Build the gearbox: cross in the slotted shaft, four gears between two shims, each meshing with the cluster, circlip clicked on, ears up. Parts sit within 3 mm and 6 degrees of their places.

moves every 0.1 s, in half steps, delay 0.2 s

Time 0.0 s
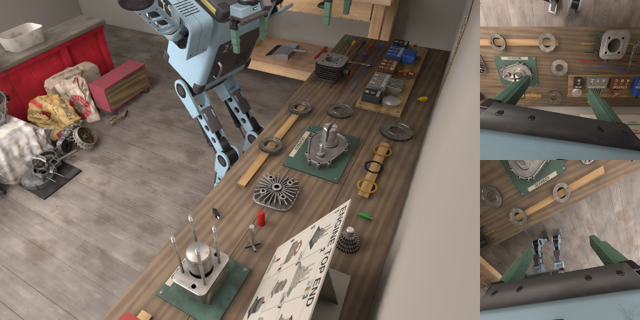C541 R503616515500600500432500427110e427565499 L576611549500600499569501573110e593575622

hold
B500499500
B501497500
B503495500
B504492500
B506489500
B507486500
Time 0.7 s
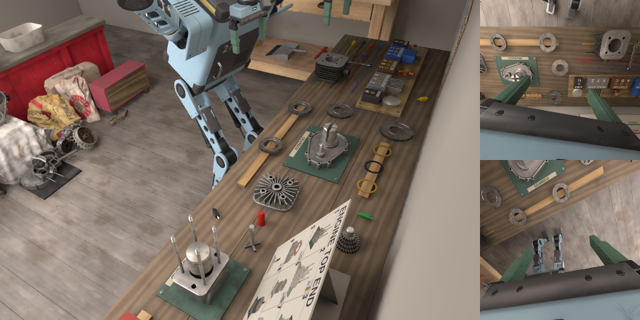C541 R503616514500600500432500427110e427565498 L576610548500600499569501573110e592575621

B508484500
B509482500
B510480500
B511477500
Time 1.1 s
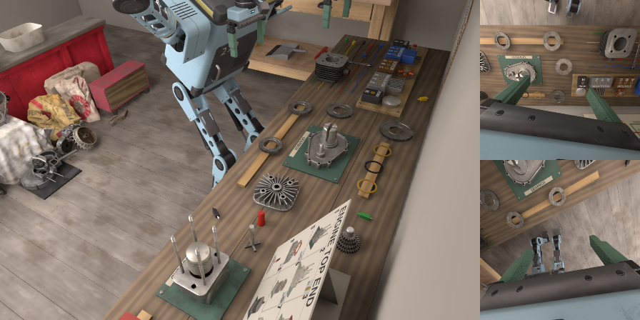C541 R501616507500600500432500427110e425565492 L574610542500600499569501573110e591575615

B513475500
B514473500
B514471500
B515469501
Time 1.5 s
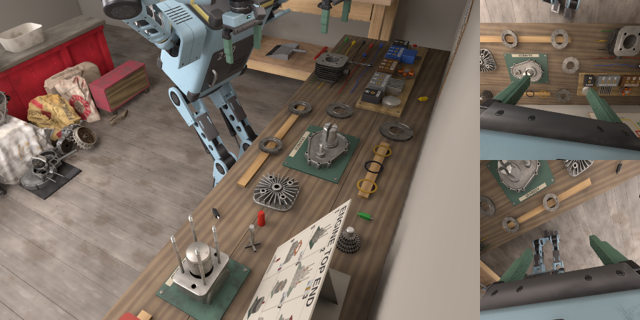C541 R498616497500600500432500427110e422565481 L571610531500600499569501573110e588575604

B516467501
B517465500
B518464500
B519464500
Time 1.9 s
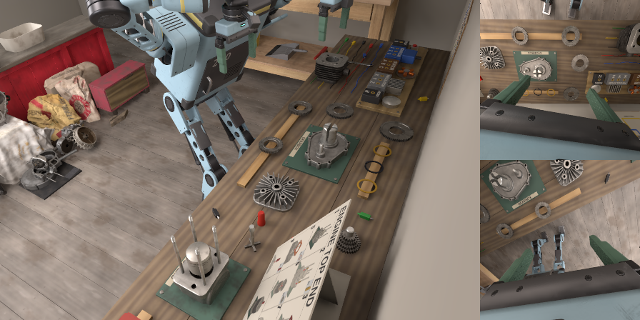C541 R494616483500600500432500427110e418565467 L567610517500600499568501573110e583575590

B519463500
B519462500
B519461500
B519460500
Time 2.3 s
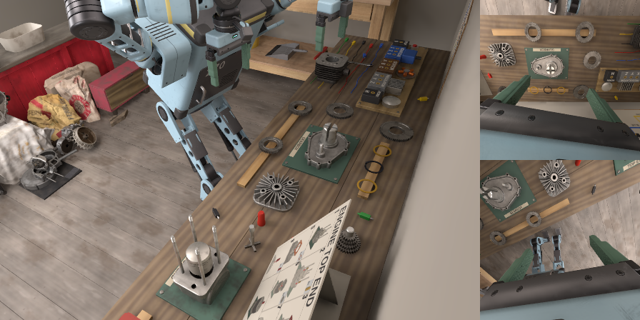C541 R489616465500600500432500427110e413565449 L562611500500600499568501573110e578575573

B520461500
B520461500
B520461500
B519461501
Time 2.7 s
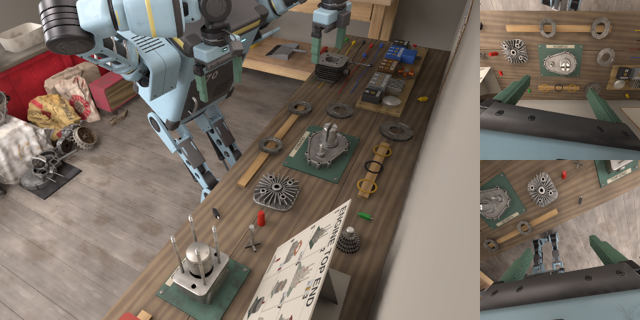C541 R483616446500600500432500427110e407565431 L556610481500600499568501573110e572575554

B519461501
B519462500
B518463500
B518464500
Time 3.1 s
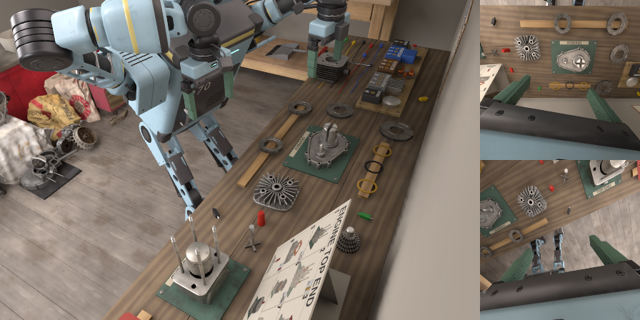C541 R478616428500600500432500427110e402565412 L551610463500600499568501573110e567575536

B517466500
B517467500
B516468500
B515469500
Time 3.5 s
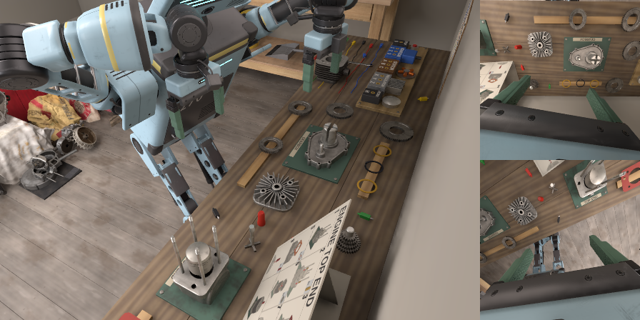C541 R473616411500600500432500427110e397565395 L546611446500600499568501573110e562575519

B514471500
B513474500
B512476500
B511478500
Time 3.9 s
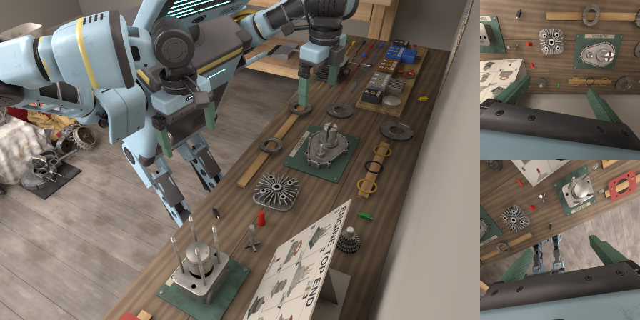C541 R469616396500600500432500427110e392565381 L541611431500600499568501573110e558575504

B510481501
B509483500
B507485500
B506488500
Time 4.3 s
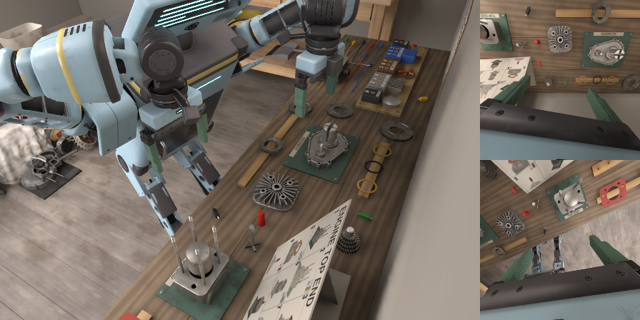C541 R466616386500600500432500427110e390565370 L538611420500600499568501573110e555575494

B505490500
B504493500
B502496500
hold
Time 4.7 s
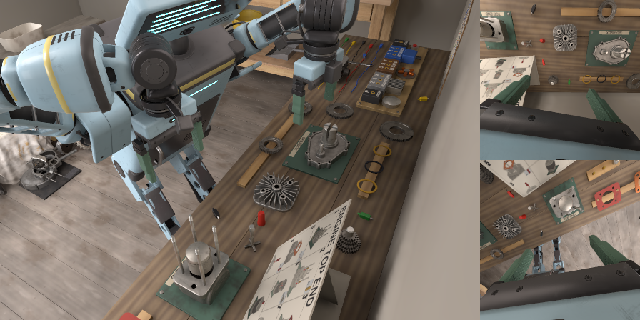C541 R464616380500600500432500427110e388565364 L537610415500600499568501573110e553575488

hold
hold
hold
hold
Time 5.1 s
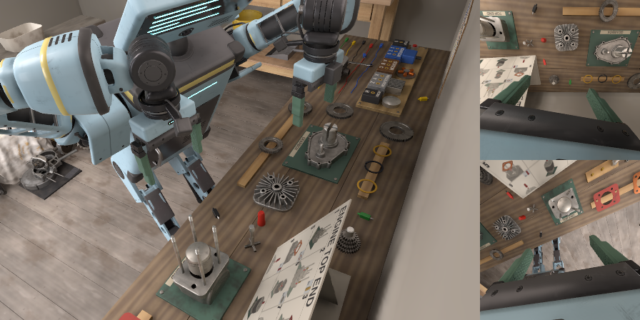C541 R464616379500600500432500427110e387565363 L536610414500600499568501573110e552575487

R484500492 L495506496500494500460
R461500484 L491514495500486500460
R433500471 L483524489500476500460
R414500463 L479530485500468500460
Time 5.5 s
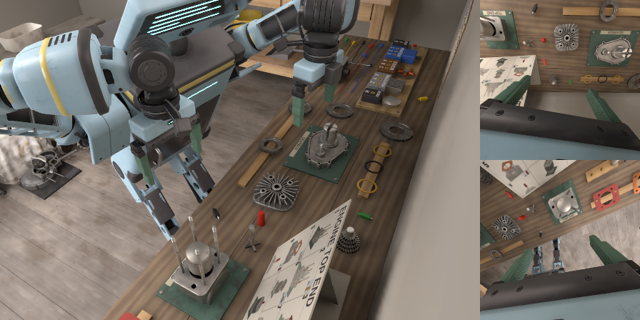C541 R462616378500600500432500427110e386565363 L536611413500600499567501574102e552575487

R406502457 L477534484500464500473
R408502458 L476536483500462500500
R427500469 L477536484500462500500
R452500479 L477536484500462500500e489496486
